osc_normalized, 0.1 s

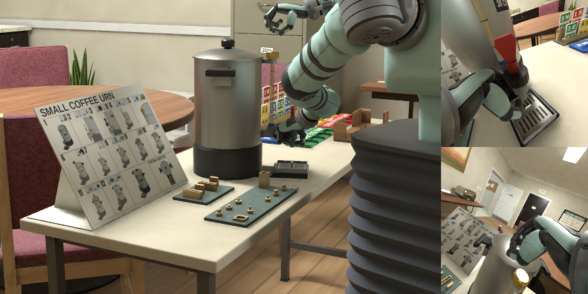R 558 -83 403, 21 58 -79, 79 38 49, 0, tips 14 33 89, 17 43 91, 6 37 57. L 534 -151 86, 24 -41 -88, -88 -47 -2, 12, tips 14 -22 91, 14 -57 91, 5 -37 62. Base. Camera -656 1341 548, 68 -69 -24, -71 -70 0

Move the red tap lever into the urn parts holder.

[0.000, 0.004, 0.000, 0.000, 0.000, 0.000, 1.00, 0.000, 0.000, 0.000, 0.000, 0.000, 0.000, 0.000, 0.000, 0.000, 0.000, 0.000, 0.000, 0.000, 0.000, 0.000, 0.67, 0.000, 0.000, 0.000, 0.000, 0.000, 0.000, 0.000, 0.000, 0.000, 0.001, -0.010, 0.003]
